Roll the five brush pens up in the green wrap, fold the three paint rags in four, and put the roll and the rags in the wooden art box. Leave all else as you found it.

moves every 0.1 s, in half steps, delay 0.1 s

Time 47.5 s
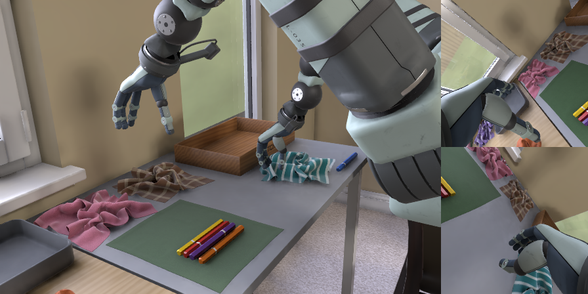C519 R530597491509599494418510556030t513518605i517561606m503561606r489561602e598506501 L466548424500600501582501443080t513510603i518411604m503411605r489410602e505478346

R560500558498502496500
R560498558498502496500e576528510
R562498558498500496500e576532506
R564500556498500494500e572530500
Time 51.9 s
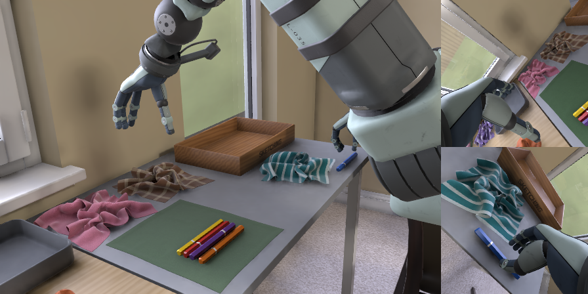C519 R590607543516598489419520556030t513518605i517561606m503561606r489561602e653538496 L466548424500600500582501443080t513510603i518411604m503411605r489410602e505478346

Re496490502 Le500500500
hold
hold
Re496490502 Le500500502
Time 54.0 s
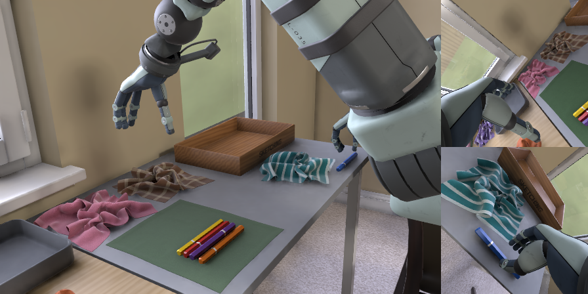C519 R590607543516598489419520555029t513519605i517560606m503560606r489561602e651526496 L466548424500600500582501443080t513510603i518411604m503411605r489410602e505477346

R504514498
R504518498
R504520498
R504520498e502526502
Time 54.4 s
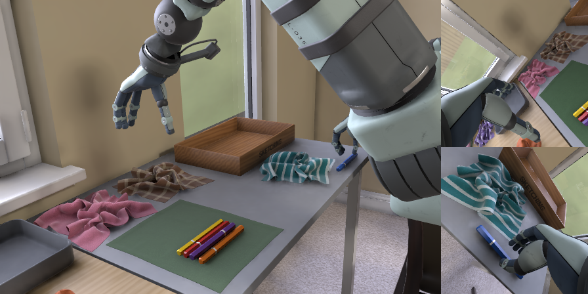C519 R590610543516598489419520556028t513519605i517560606m503560606r489560602e651527497 L466548424500600500582501443080t513510603i518411604m503411605r489410602e505477346

R504520498e500524502
R504516500r500499500
R504512498
R500506498
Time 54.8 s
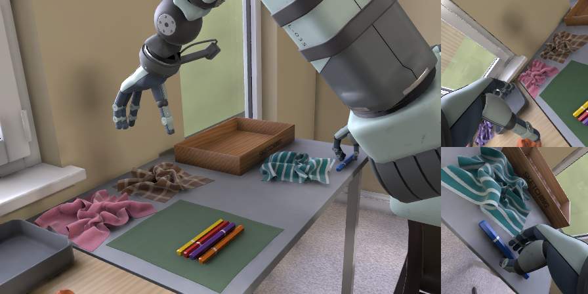C519 R591615543516598489419520556028t513519605i517560606m503560606r489560602e651530497 L466548424500600500582501443080t513510603i518411604m503411605r489410602e505478346

R502504498
hold
Ri500500499
hold
Rt500503500i500497500m500498500r500498500
R500500498t500503499i500499500m500499499r500497500
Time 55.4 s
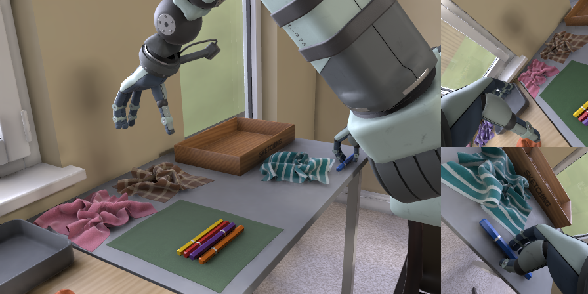C519 R591616543516598489419519556028t513519605i517559605m503560605r489559602e651531497 L466548424500600501582501443080t513510603i518411604m503411605r489410602e505478346

R498500498502500502500t500508498i500496499m500498499r500495500
Rt501511497i500494499m500496499e502508500
R500500498502500502500t501510498i500495499
hold
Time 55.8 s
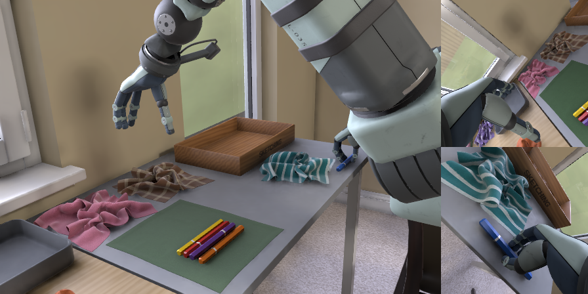C519 R591616543515598489419519556017t513526603i517555604m503557605r489555602e651531497 L466548424500600500582501443080t513510603i518411604m503411605r489410602e505478346

Rt500504499i500497499m500498500r500497500
Rt500504499i500496499
Rm500498500r500497500
Rt500505499
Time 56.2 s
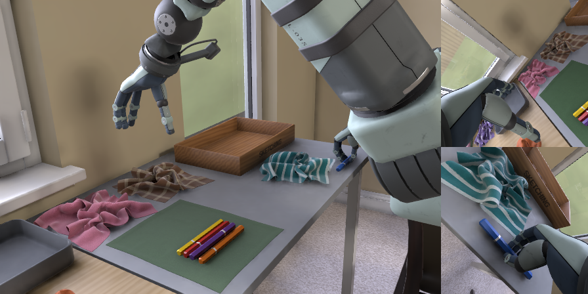C519 R591616544515598490419518556011t513530603i517553604m503554604r489553602e651531497 L466548424500600501582501443080t513510603i518411604m503411605r489410602e505478346

hold
Rt500506498i500496499r501498499
Rt500507498m500498499
hold
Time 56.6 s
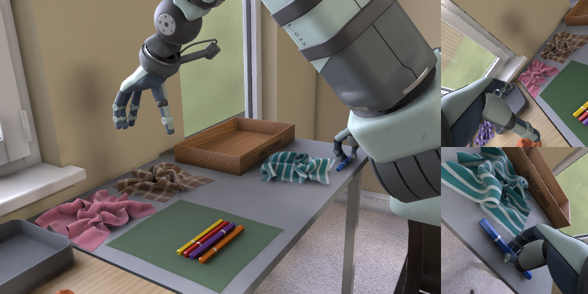C519 R591616544515598490419518556011t513530603i517553604m503553605r489552602e651531497 L466548424500600501582501443080t513510603i518411604m503411605r489410602e505478346

Rr500499500
Rm500499500
R500496498
R498484498i500496499
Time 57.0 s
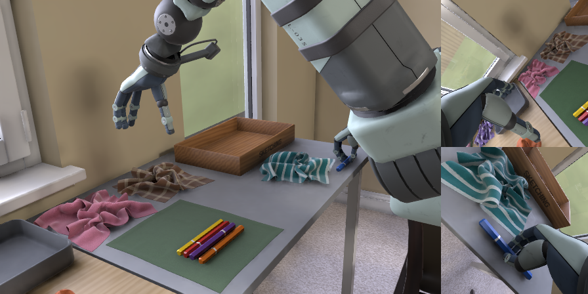C519 R591616544515598490419518556011t513530603i518553604m503553604r490552602e651531497 L466548424500600500582501443080t513510603i518411604m503411605r489410602e505478346

R494468496i500495499m500498500r500498499e504500498
R490456494e508500496
R482452493e502506500
R463452483500498500500t501507498r500499500e494514506
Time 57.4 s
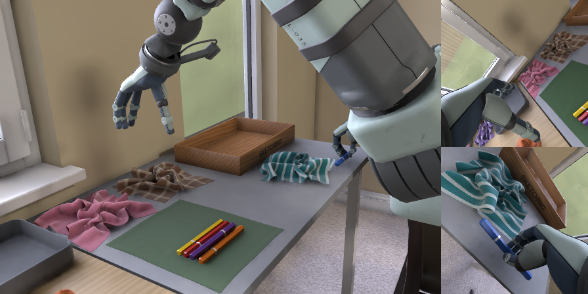C519 R590610543514598490419517556010t513530603i518553605m503553605r490551602e652531496 L466548424500600500582501443080t513510603i518411604m503411605r489410602e505478346

R443454474500496502500t501508498e484524514
R429458464500496502500m501498499
R425466454500496500500i499494499
R430478450500496500500
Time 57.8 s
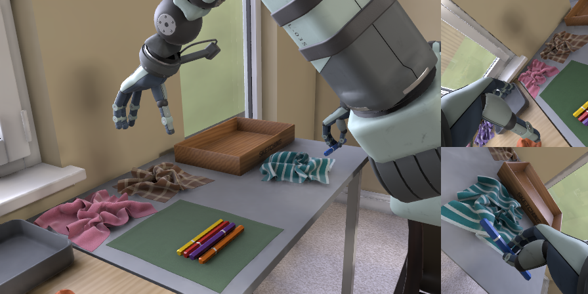C519 R579601538514599491418517554010t514530603i518553605m503553605r489551602e650535498 L466548424500600500582501443080t513510603i518411604m503411605r489410602e505478346

R438488448e463518521
R442494446t500509497m500497499e463512519
R444496444e459512519
R446500442e455512519
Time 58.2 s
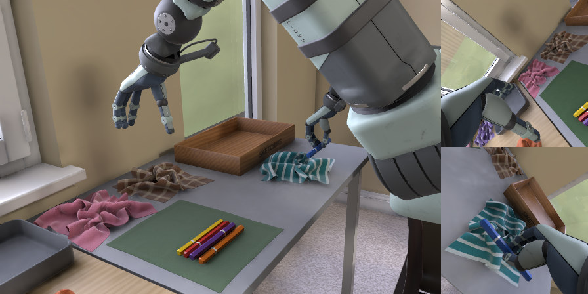C519 R565598527514599491417517553010t514530604i517552605m504553605r490551602e642539502 L466548424499600501582501443080t513510603i518411604m503411605r489410602e505477347

R446498440
R446498440
R446500438e443500518
R446500436e436490516
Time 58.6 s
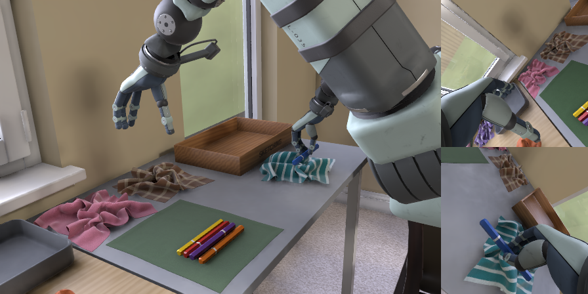C519 R552598513514599491417517553010t514530604i517552605m504552605r489551602e628541507 L466548424500600500582501443080t513510603i518411604m503411605r489410602e506478346

R446498436e432490514
R448498436e424486508
R448500434e422478508
R448500434e418474505
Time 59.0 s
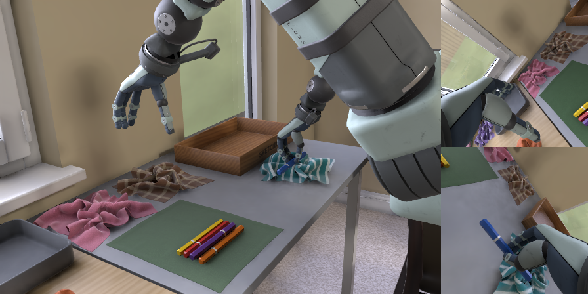C519 R542598501514599491417517553010t514530604i517552605m504552605r490551602e617539508 L466548424499600500582501443080t513510603i518411604m503411605r489410602e505477347

R448498434e414472497
R448500434e412470491
R448502436e411464483 Le496504502
R448500436i500493498e411460475
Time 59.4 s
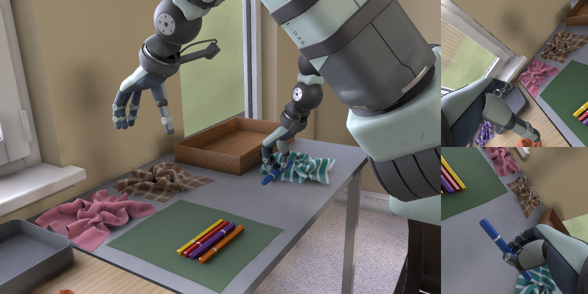C519 R530599486514599491417517553010t514530604i517552605m504552605r490551602e599533507 L466548424500600500582501443080t513510603i518411604m503411605r489410602e505477347

R450500436e415460469
R450500434e415458461
R450502432e414458451
R444504430e412466441
